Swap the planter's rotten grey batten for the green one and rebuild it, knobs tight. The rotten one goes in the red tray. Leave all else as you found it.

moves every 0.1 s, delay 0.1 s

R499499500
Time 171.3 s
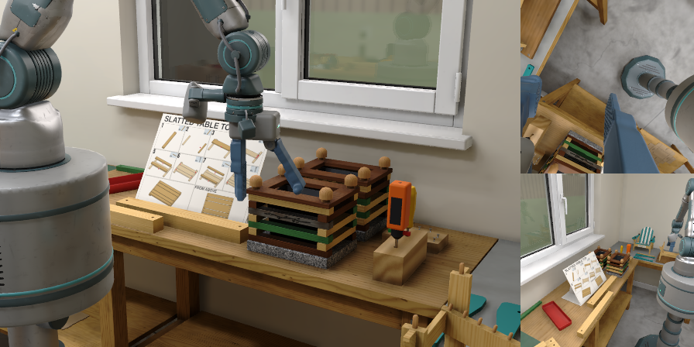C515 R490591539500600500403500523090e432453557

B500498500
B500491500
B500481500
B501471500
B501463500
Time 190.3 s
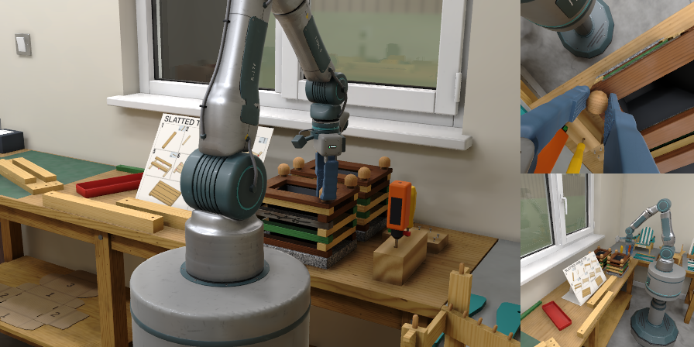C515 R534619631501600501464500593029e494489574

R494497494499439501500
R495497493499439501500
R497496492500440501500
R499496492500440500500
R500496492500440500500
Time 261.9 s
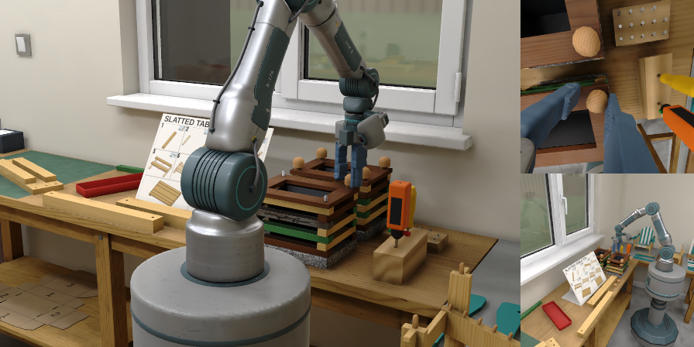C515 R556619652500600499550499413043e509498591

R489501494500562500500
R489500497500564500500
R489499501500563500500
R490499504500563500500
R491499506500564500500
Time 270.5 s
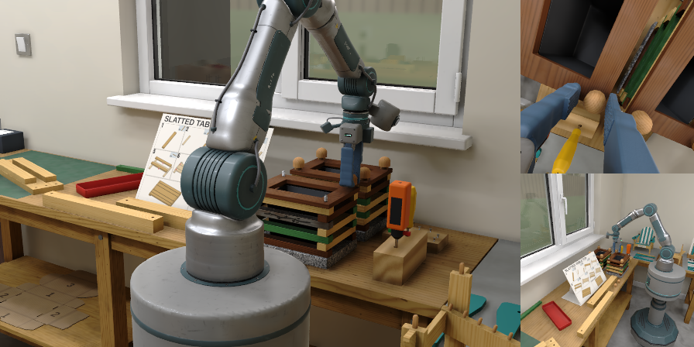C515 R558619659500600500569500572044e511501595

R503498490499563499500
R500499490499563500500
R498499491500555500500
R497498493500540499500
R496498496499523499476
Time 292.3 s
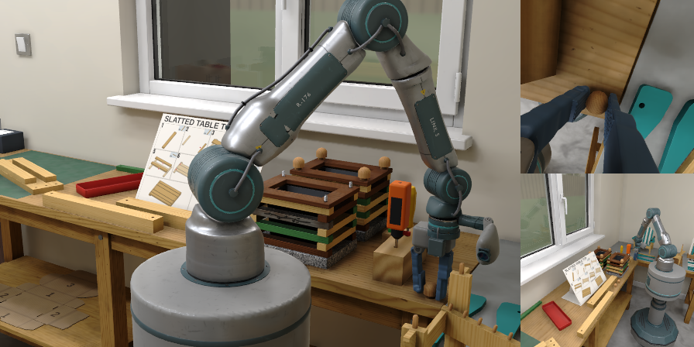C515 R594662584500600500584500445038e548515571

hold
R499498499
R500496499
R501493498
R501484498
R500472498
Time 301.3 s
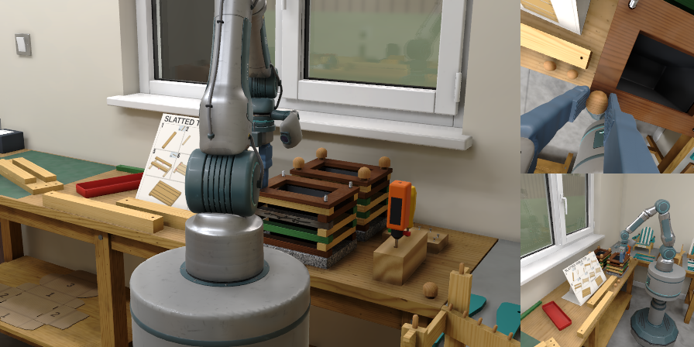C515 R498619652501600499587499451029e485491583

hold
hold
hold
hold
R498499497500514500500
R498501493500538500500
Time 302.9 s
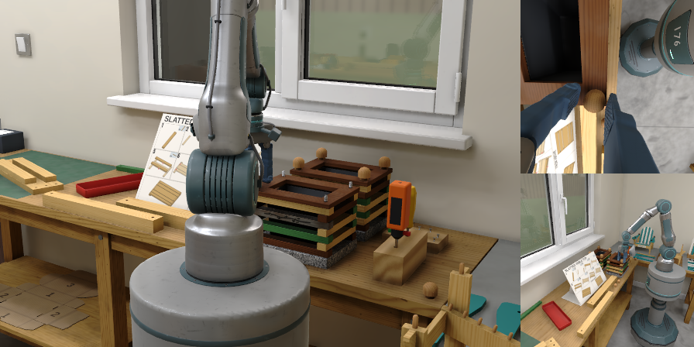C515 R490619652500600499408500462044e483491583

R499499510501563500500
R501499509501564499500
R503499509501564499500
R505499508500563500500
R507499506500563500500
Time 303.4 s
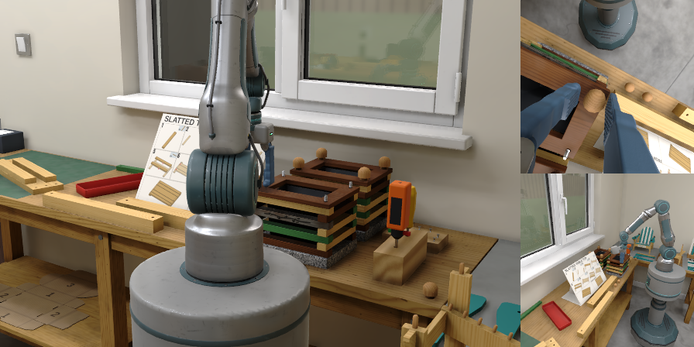C515 R490619657500600500418500558044e483492587

R509498505501563499500
R510498502501563499500
R511499500500563499500
R511499498500563499500
R510499496500563499500
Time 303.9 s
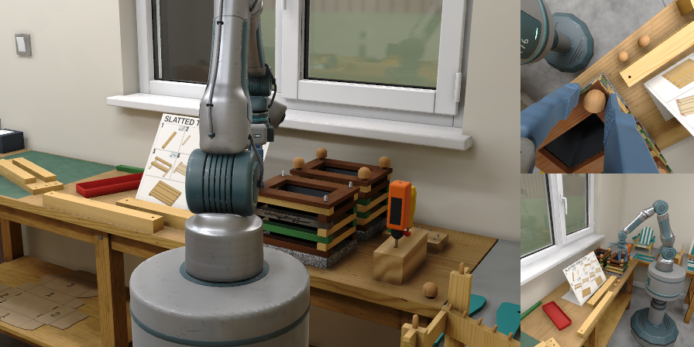C515 R495619659500600500516500599044e485492588

R508499493500563499500
R506499491500563499500
R503499491500555499500
R500498493500541500500
R499499495500524500476
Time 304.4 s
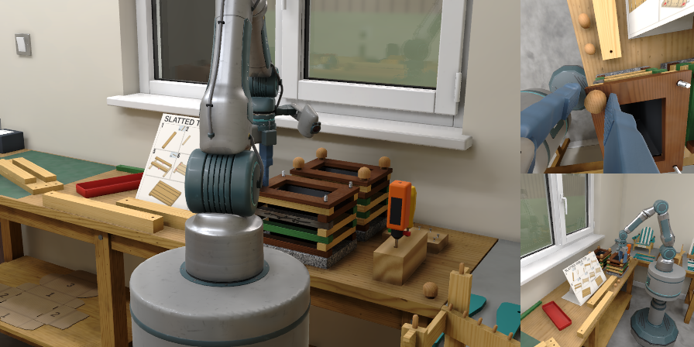C515 R498619655500600500595500531044e485491585

hold
R499499498499502500500
hold
hold
hold
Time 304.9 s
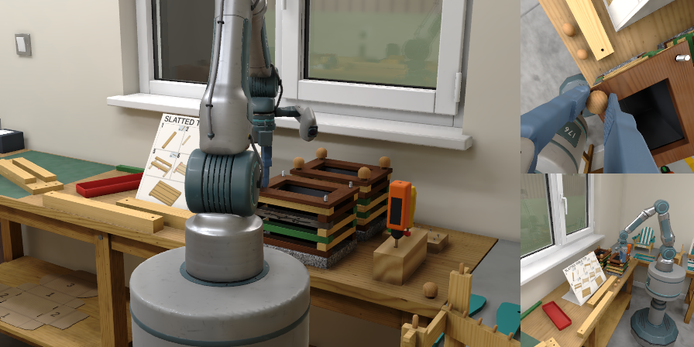C515 R498619655501600500598499522029e485491585

R499498500500487500500
R497498503500464501500
R496498505500446501500
R494498504500440501500
R493497503500440501500
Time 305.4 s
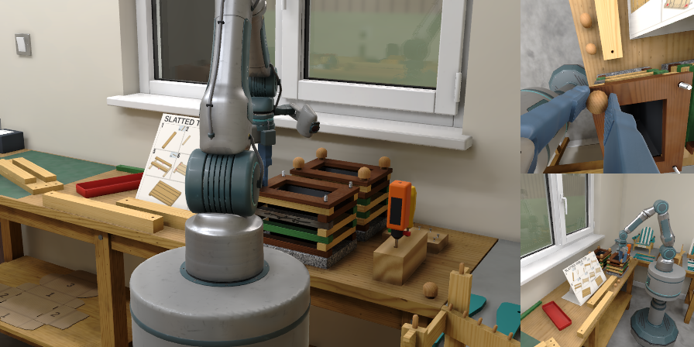C515 R497619657501600500565500576029e485492586

R493497502500440501500
R492497500500440501500
R492497499500440501500
R493497497500440501500
R493497496499440501500
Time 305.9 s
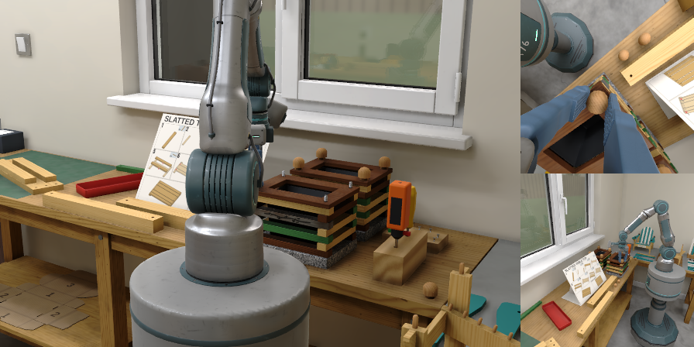C515 R493619657501600501466500594029e484492586

R494497494499440501500
R495497493499439501500
R497497493499439501500
R498497492499440501500
R500497492500440500500
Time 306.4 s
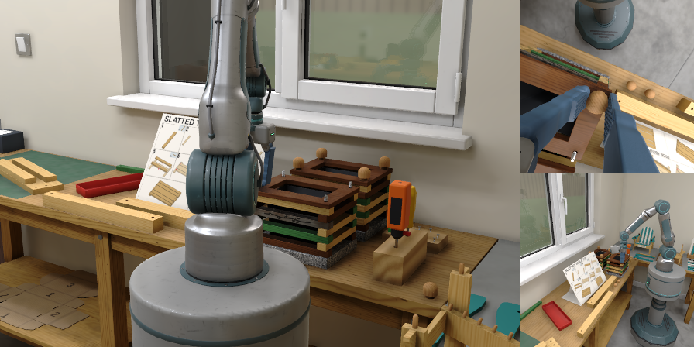C515 R491619654500600500401500515029e483491584

R501497492500440500500
R503496493500440501500
R504496493499440500500
R505496495500439500500
R506496496500439500500
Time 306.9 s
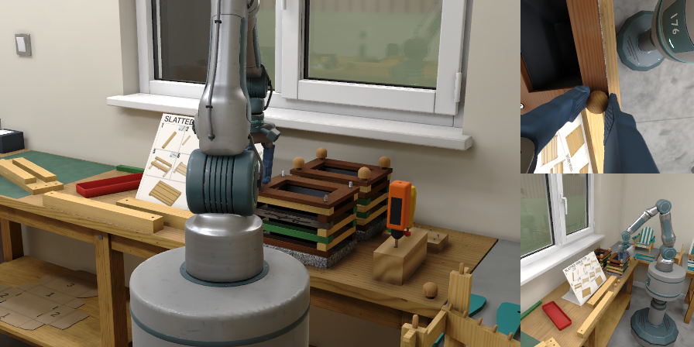C515 R492619651500600500439500421029e483490581

R507496497500440500500
R507496499500440500500
R507496500500440500500
R507496502500439500500
R506496503500439500500
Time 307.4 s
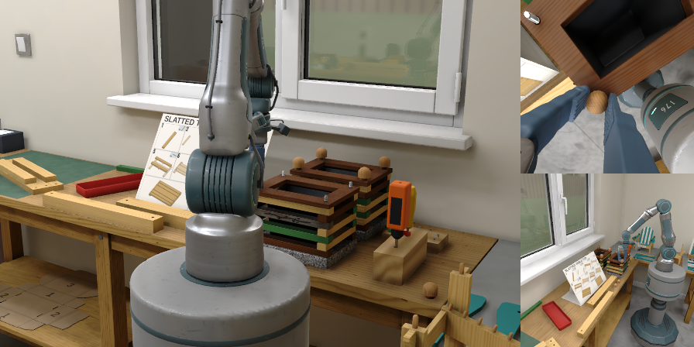C515 R496619650499600500529500404029e484490582

R505496505500440500500
R503496504501453500500
R501496502501475500500
hold
hold
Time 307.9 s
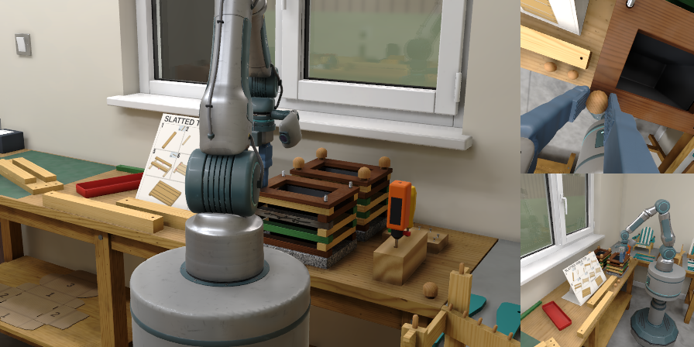C515 R498619652500600499587500451029e485491583

hold
R499496499500500500514
hold
hold
hold
hold
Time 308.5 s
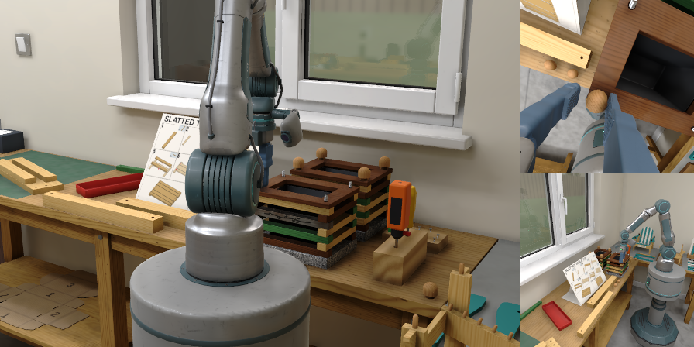C515 R498618652500600499587499451044e485490583

hold
R498500498500514500500
R498501493500538500500
R495501491500557500500
R493501491500563500500
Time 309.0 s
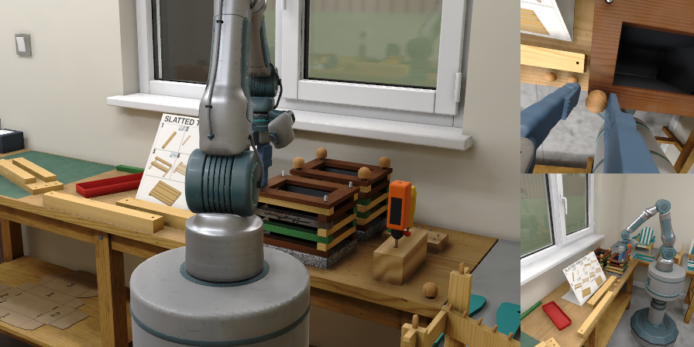C515 R497619650500600499558500418044e485490581

R490499495500564500500
R489499497500564500500
R489499500500563500500
R490499502500563500500
R491499505500563500500
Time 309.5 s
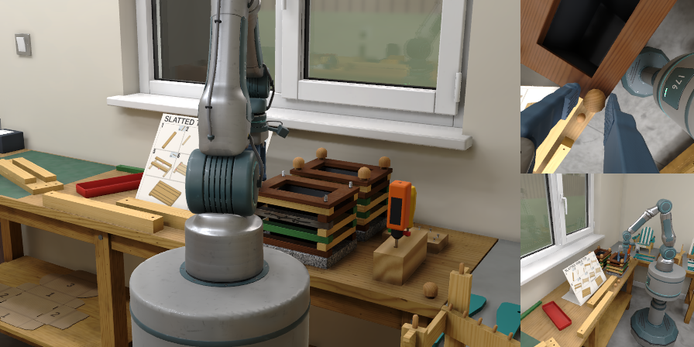C515 R492619650500600500452500413044e483490581

R492499506500563500500
R494499508500563500500
R497499509501564500500
R499499510501564500500
R501499509501563500500
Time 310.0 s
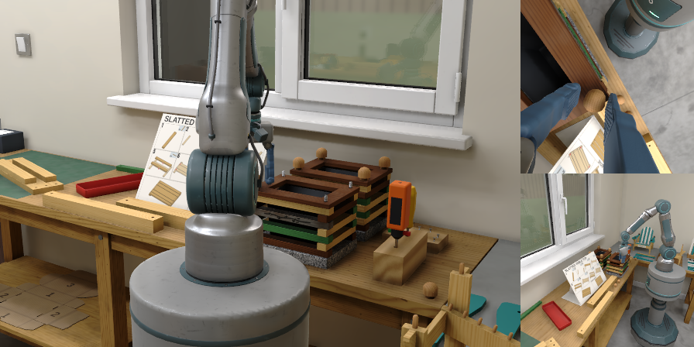C515 R490619655500600500401500517044e483491584

R503498509501563500500
R505499508500563499500
R507499507500563499500
R509499505500563499500
R510499502501563499500
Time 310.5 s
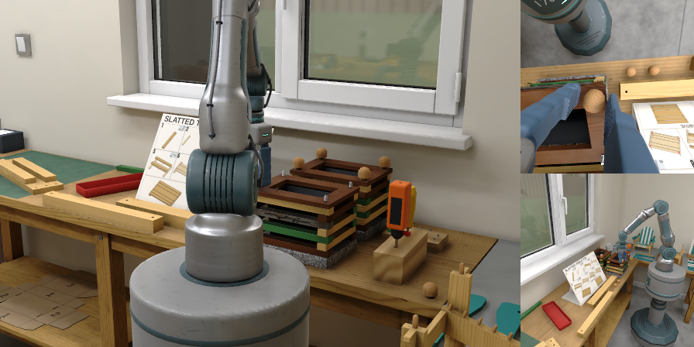C515 R493619659500600500461500592044e484492587

R511499500501563499500
R511499498500563499500
R510499496500564500500
R508499494500564499500
R506498491500563499500
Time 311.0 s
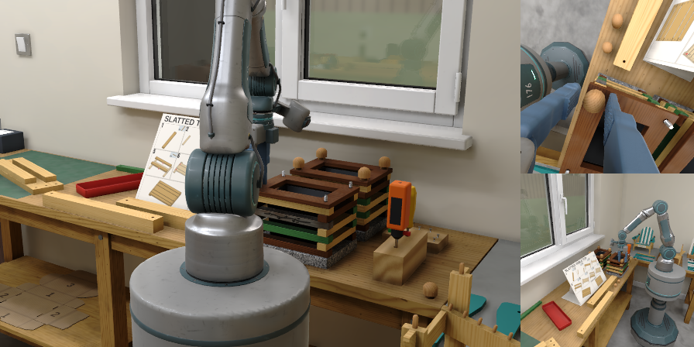C515 R498619657500600500574500567044e485492587

R503498491500554499500
R500499492500540500500
R499499495499524500476
hold
hold
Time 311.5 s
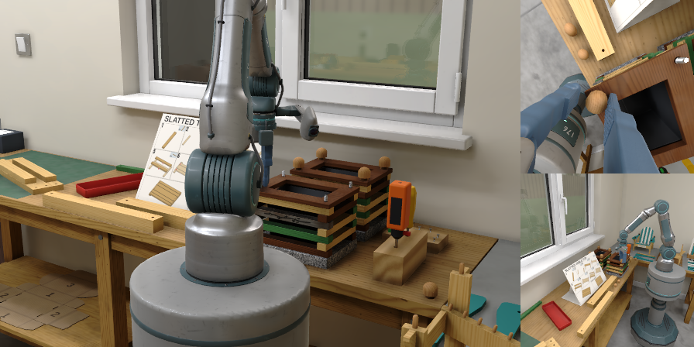C515 R498619655500600500598500522043e485491585

hold
R499499499500500500500
hold
R499499500500487500500
R497498503500465500500
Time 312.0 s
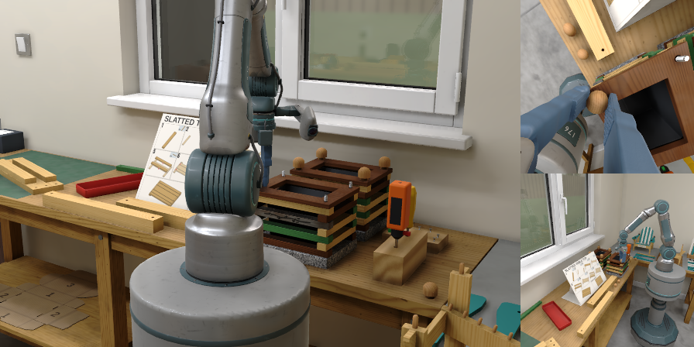C515 R498619655501600500594500534030e485491585

R496498504500447501500
R494498504500440501500
R493498503501439501500
R493498502501439501500
R492498500500440501500
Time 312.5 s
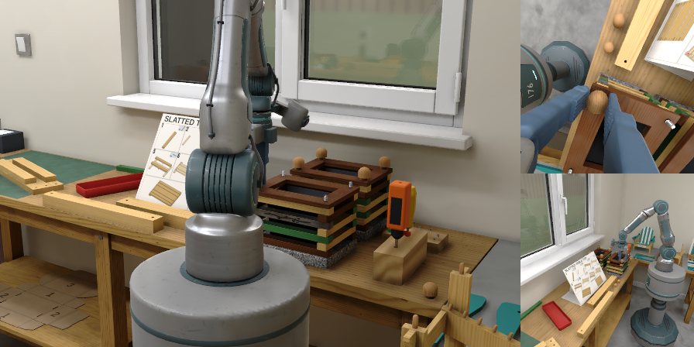C515 R495619658501600500518500598030e484492586

R492498499500440501500
R493498497500440501500
R493497496500439501500
R494497495500439501500
R495497493500440501500
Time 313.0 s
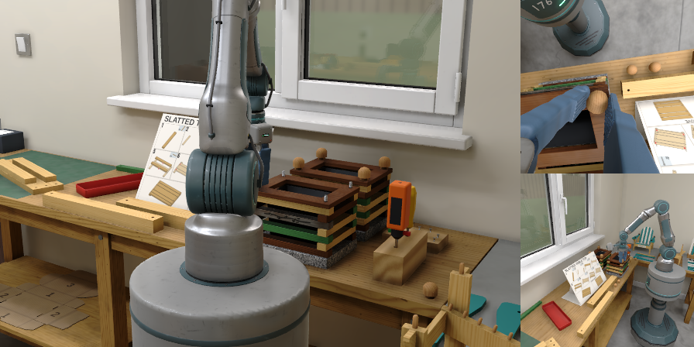C515 R492619657500600501430500571029e483491585

R497497493500440501500
R498497492499440501500
R500497492499440501500
R501497492500440501500
R503497493500439501500
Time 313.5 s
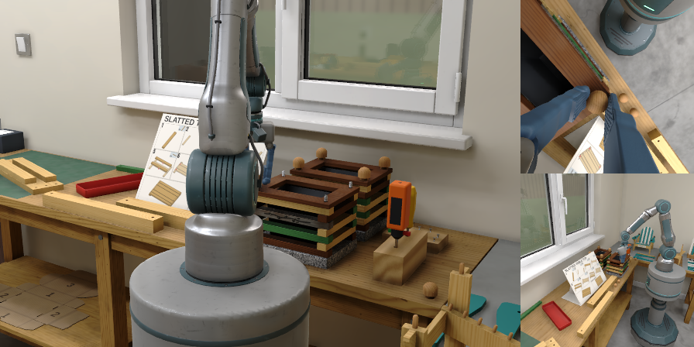C515 R491619652500600500407500463029e483490583

R504497493500439500500
R505497495500440500500
R506497496500440500500
R507497497500440500500
R507497499500439500500
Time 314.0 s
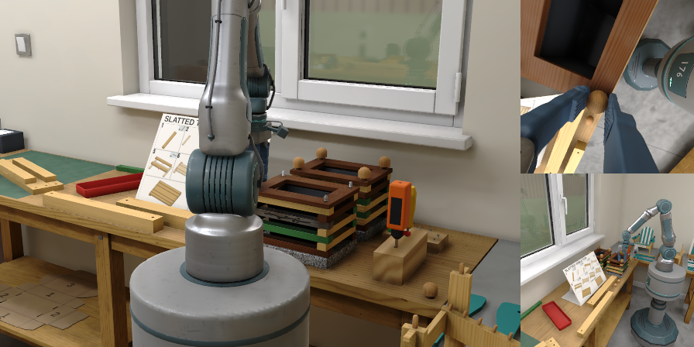C515 R494619650499600500476500403029e484490581

R507496500500439500500
R507496502500440499500
R506496503500440499500
R505496505500440499500
R504496504500452500500
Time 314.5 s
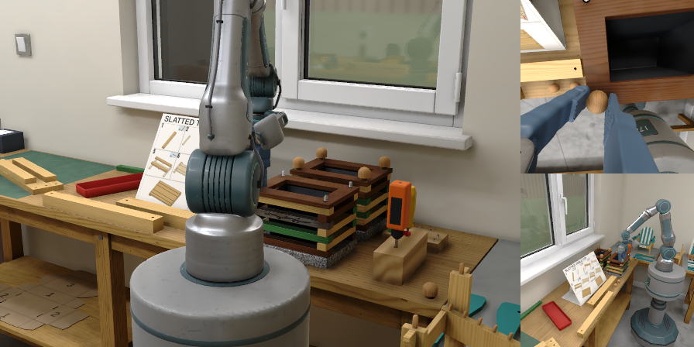C515 R498618652500600499580500440029e485490582

R501496502501475500500
hold
hold
R499496499500500500500
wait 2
R499496499500500500514
hold
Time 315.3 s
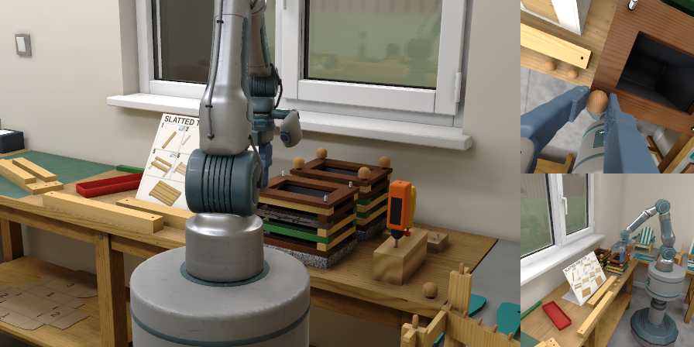C515 R498618652500600500587500451029e485490583

hold
R499496500
hold
hold
R498500498500514500500
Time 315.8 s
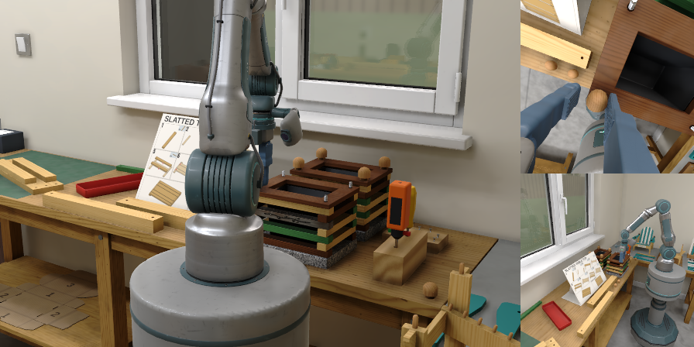C515 R498618652500600500587499451044e485490582

R498501493500538500500
R495502490500556500500
R493501491500563500500
R490499495500564500500
R489499498500564500500
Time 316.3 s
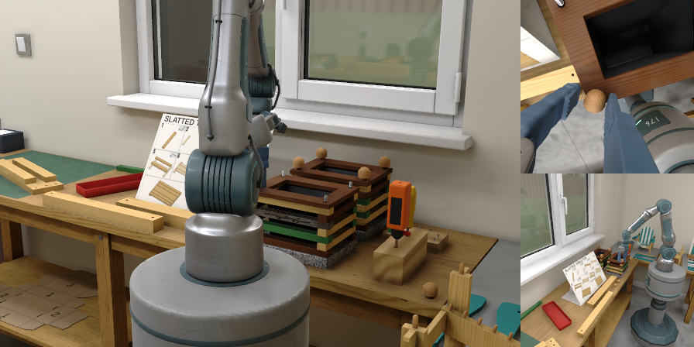C515 R495618649500600500505500400044e484490580

R489499500500563500500
R490499502500563500500
R491499504500563500500
R492499506500563500500
R494499508501563500500
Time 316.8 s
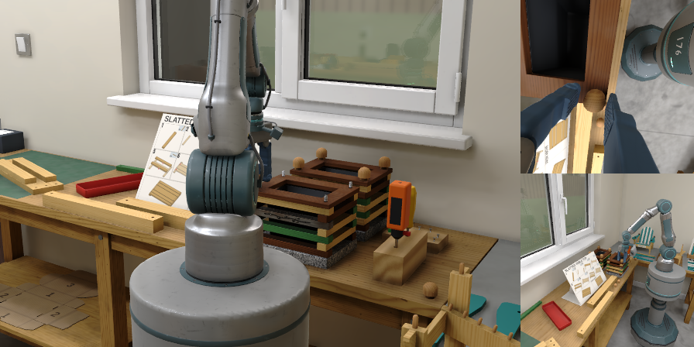C515 R490619651500600499419500442044e483490582

R497499509501564500500
R499499510501564500500
R501499510500563500500
R503499509501563500500
R505499508501563500500
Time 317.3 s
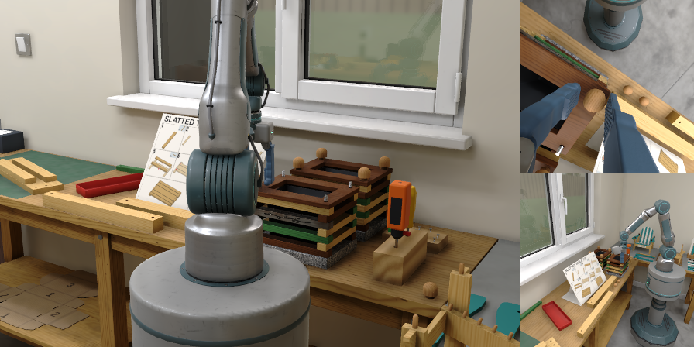C515 R490619656500600500412500548044e483491586

R507499506501563499500
R509499505500563499500
R510499502500563499500
R511498500500563499500
R511498498500563499500
